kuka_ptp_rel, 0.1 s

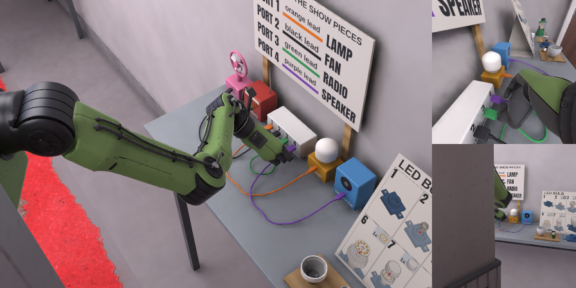R joints 0 44 76 -92 157, 346 -626 34, 32 -47 -83, -87 -49 -6, 5, tips 17 33 106, 18 61 108, 6 43 75, -10 40 66. Torso joints 824. Base. Camera -597 -463 1127, 67 1 -74, -7 -99 -8

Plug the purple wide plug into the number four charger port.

PTP_REL {A1 2.22, A2 -0.69, A3 -1.49, A4 -1.02, A5 -2.69}
GRIP(3.1)
